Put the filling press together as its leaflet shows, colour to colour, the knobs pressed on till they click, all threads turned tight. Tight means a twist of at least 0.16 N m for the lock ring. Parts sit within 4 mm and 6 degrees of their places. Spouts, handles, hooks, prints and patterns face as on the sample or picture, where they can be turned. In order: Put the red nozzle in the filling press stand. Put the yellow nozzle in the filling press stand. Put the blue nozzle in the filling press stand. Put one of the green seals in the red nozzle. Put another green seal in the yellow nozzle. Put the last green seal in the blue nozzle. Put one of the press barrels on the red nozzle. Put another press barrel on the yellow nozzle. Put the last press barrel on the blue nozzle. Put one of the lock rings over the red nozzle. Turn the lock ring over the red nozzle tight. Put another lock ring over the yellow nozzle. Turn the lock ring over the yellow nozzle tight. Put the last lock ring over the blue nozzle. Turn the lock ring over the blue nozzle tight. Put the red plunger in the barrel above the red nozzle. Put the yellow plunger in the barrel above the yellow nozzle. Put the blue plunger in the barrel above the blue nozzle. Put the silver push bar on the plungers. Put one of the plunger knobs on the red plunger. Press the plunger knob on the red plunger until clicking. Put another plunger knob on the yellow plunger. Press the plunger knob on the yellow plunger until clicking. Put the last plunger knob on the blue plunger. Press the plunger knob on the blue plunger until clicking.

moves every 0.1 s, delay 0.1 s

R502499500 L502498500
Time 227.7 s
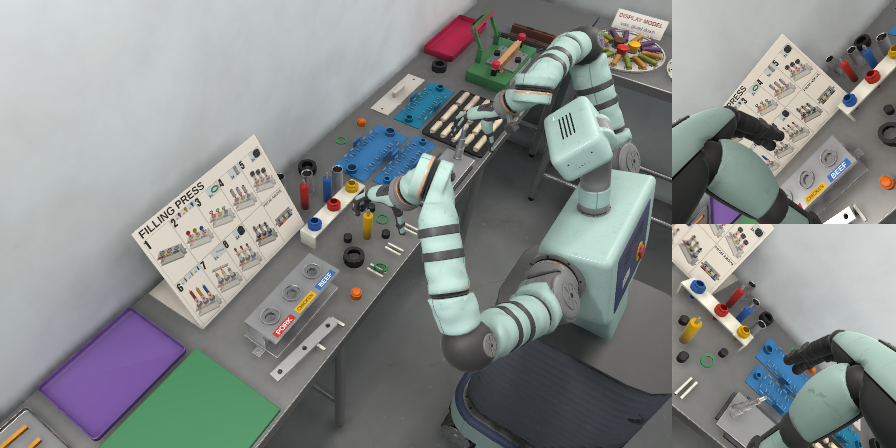C549 R583714504500600500419501559081t513490603i518589604m503590605e650678548 L525709436500600500581500441080t513510603i518411604m503410605e560712368

hold
L499498497501499500500
L496498493502497500500
L493498489503494500500
L489499485505492500500
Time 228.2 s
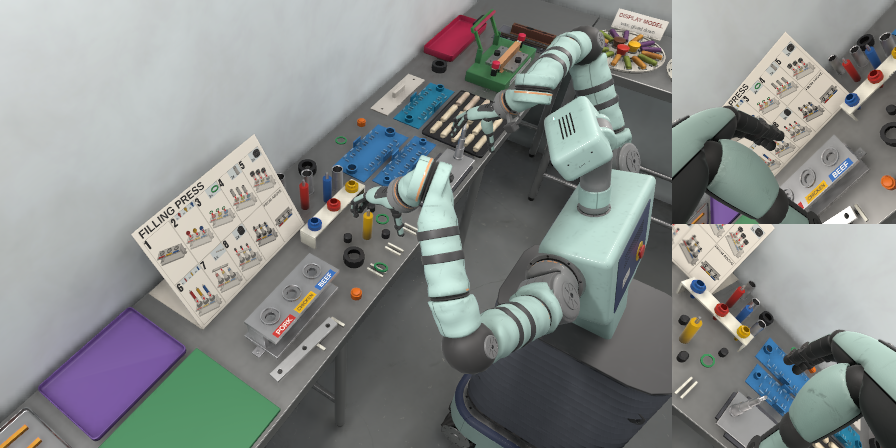C549 R583715504501600500419501559081t513490603i518589604m503590605e650678548 L524709435501600502582500443080t513510603i518411604m503410605e560713367

L485501480506491499500
L482503476507489498500
L479507474509488497500e500518489
L476512473510488496500e499525489
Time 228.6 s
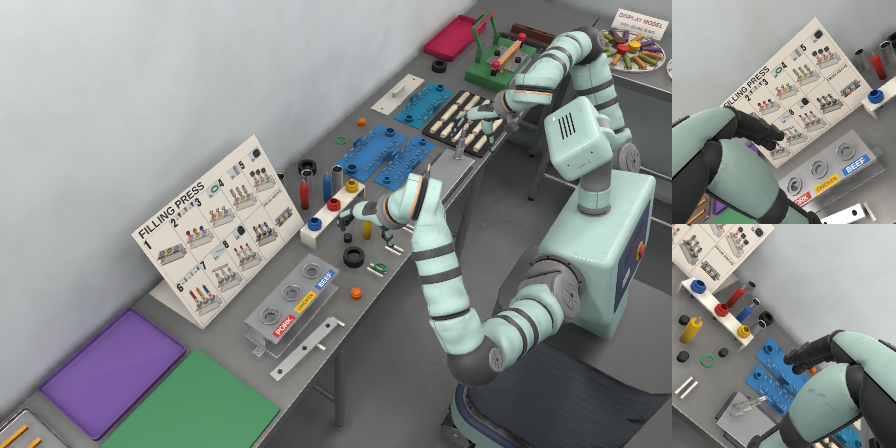C549 R583714504501600500419501559081t513490603i518589604m503590605e650678548 L517710426502599511589503455080t513510603i518411604m503410605e563717362

L471518473512487495500e497528491
L469525478513488493500e495530494
L469531485513489492500e490533499
L469537495512491492500e488536503
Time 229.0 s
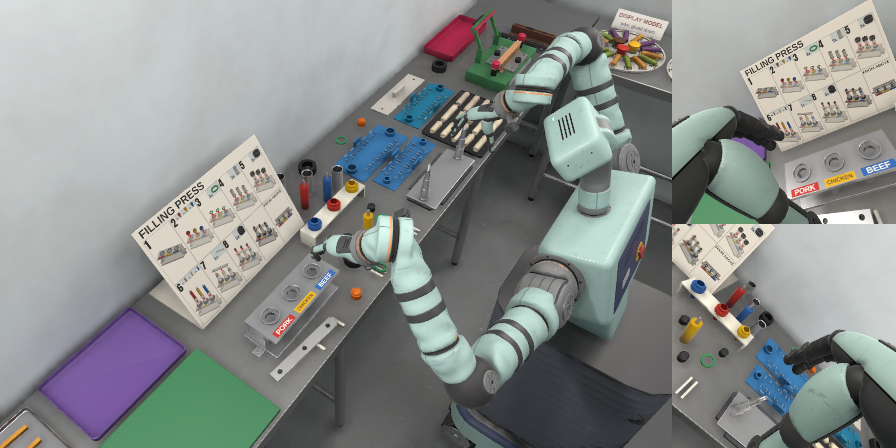C549 R583715504501600500419501559081t513490603i518589604m503590605e650678548 L504719416507595529596502473080t513510603i518411604m503410605e561728358

Re498501500 L470542508512494491500e483536511
L470544523511496490500e478538520
R501498501 L473544541509499490500e474534529
L479542557507503491500e471527537
